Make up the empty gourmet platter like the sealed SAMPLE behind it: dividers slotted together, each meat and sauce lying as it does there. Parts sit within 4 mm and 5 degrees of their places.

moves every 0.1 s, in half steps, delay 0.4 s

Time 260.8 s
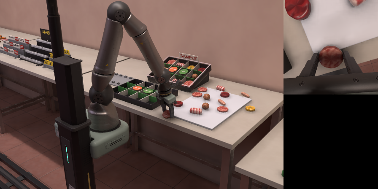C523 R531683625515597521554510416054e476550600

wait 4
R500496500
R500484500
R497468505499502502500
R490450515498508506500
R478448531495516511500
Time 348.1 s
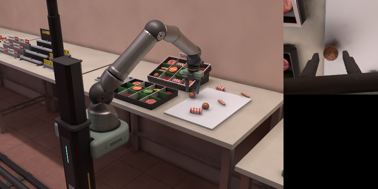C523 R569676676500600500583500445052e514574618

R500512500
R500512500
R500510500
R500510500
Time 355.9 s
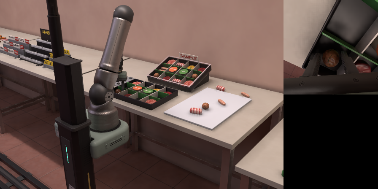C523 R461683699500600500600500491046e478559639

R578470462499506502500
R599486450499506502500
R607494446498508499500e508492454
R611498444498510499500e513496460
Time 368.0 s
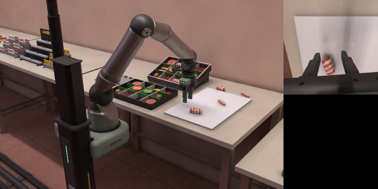C523 R558670635500600500556500583046e500562587

R502510497e506504499
Re502500501
R499500502
hold
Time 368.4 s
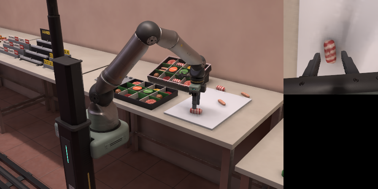C523 R566675626500600500542500591046e506568579

R500502500500500500497
R497506500
R497510500
R499510502
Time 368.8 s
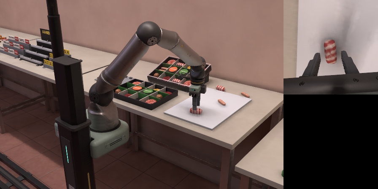C523 R566676626500600500542500591046e507568579

R500508500
R500508500
R500508500
R500510500
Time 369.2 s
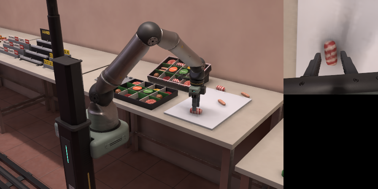C523 R566677626500600500542500591043e507568579

R500510500
R500510500
R500512500
R500512500
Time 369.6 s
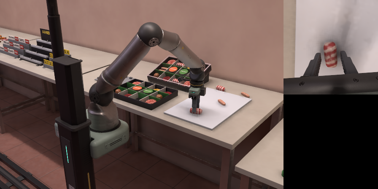C523 R566679626500600500542500591043e508569579

R500508500
hold
hold
R500500500500500500497
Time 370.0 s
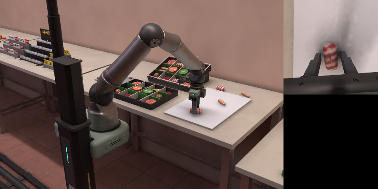C523 R566681626500600500542500591043e509570579

hold
R500500500500500500497
hold
R500500500500500500497
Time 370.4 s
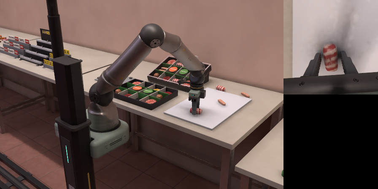C523 R566682626500600500542500591042e510570579

hold
R500500500500500500497
hold
R500500500500500500497
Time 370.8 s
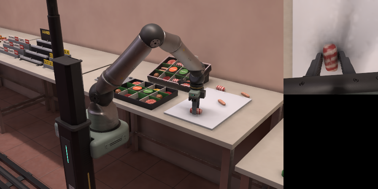C523 R566682626500600500542500591034e510570579

hold
hold
R500500500500500500497
R500498500
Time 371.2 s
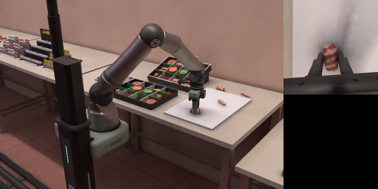C523 R566682626500600500542500591029e510570579

R500488500
R498474503
R486456520500502500500
R474446540500504500497
R454454568500506500496
R440472588499506502509
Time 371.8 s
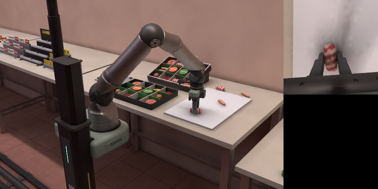C523 R566681626500600500542500591027e509570579

R433488597500506500497
R433496597502508501509
R432500596502510501500
R433500597500510500497
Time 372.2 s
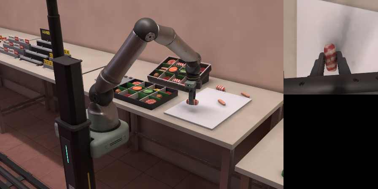C523 R560671635501600500545500589025e503564584

R432500599500510500509e503502554
R433500597502510501500
R433502597502510501500
R432500596500510500500
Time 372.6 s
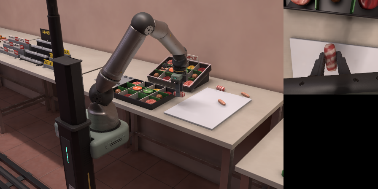C523 R546670656500600500550500586024e501561596

R433500597500508500500
R433500597500508500500
R432500599500508500500
R433502597500508500500
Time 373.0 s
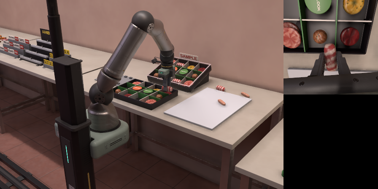C523 R531670678500600500557500582024e501562608

R440506588e504526564
R450508575502504501500e504526557
R464510551e501520540
R480514528
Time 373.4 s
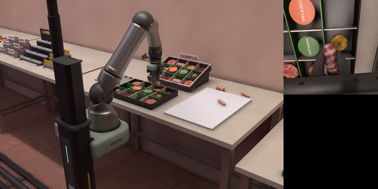C523 R516670700500600499562501578025e501565624

R492508511
R498502503
hold
hold
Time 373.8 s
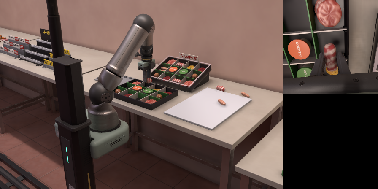C523 R505672716500600499565501576025e501570636

R500514500
R497530500
R497542500
R500544500
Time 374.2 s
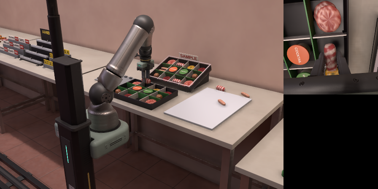C523 R503673717499600500565501576025e502571638

R500534500501500498500
R500522500
R500510500
hold
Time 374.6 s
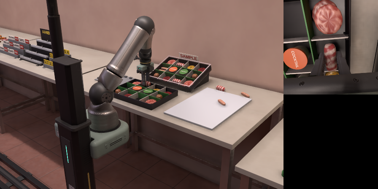C523 R503678717499600500565501576025e503573640

hold
R500500500500500500516
hold
hold
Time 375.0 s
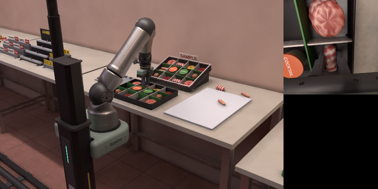C523 R503684717500600500565500576025e504575642

hold
R501498498
R501486498
R500470500
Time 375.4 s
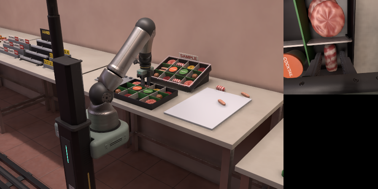C523 R503684717500600500565500576041e504575642

R502444501500502500500
R510424500
R542422496502504497500
R578436494503506495500
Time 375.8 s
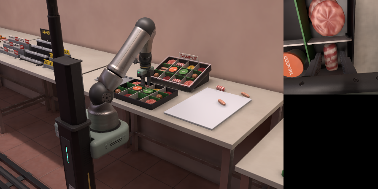C523 R503683717500600500565500576041e503574641

R602460491503506495500e523504475
R615480491503508495500e534516483
R621494492505508493500e535520488
R621498492506508492500e533522492
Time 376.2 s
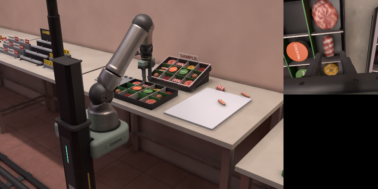C523 R507668717501600501566498575041e500569636

R622500491506510492500e535526493
R620500490506510492500e535528495
R622500491507510490500e534532497
R621500492507510490500e534536500
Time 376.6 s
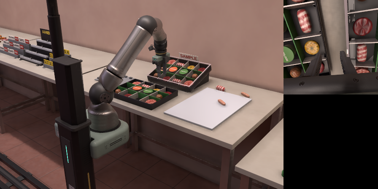C523 R531662715505600504570494571041e506571631

R619500491507510490500e538540502
R619500491509510491500
R621500492507510493500
R621502492507508493500
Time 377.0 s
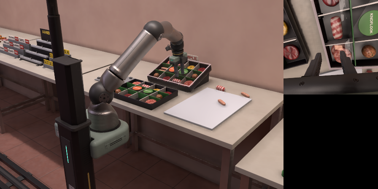C523 R558662713512599508574486565041e514578630

R621510492507508493500
R615520491505508493500
R595542494505506493500
R568556497503504495500
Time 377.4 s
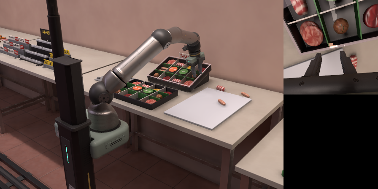C523 R585662711518598512578479558041e523588632

R537550499
R513538502
R502518501501500498500
hold
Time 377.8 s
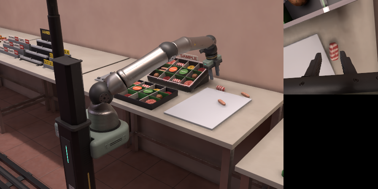C523 R609667709523596515580473553041e530606638

hold
hold
R500500500500502500496
R499504502500508500500
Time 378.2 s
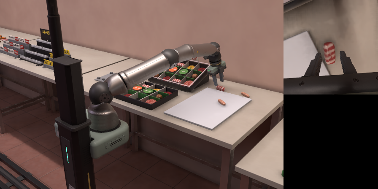C523 R614675709524596515581472552041e532614640

R499508504500514500500
R501510506500510500500
R503510502500504500500
R503510500
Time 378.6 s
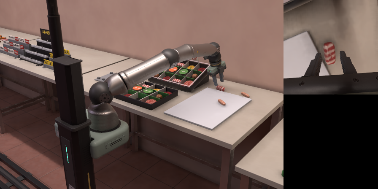C523 R614675709524596515581472552039e532613640

R502510501
R502508501
R502508501
R504508501
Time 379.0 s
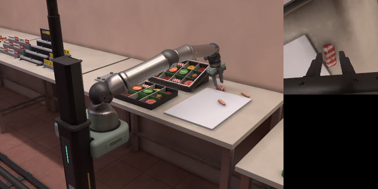C523 R614677709525596513584472546037e532615642

R503510502
R502510501
R502510501
R503512502
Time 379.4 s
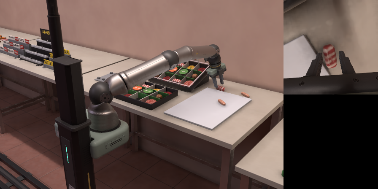C523 R615679710525596513584472546037e532616642

R503512502
R503510502
R503508502
R502506501
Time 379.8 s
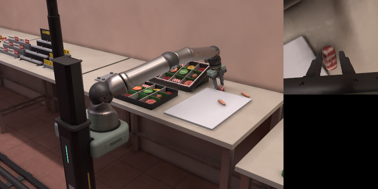C523 R615681710525596513584472546037e532618643

hold
hold
hold
R500500500500500500497
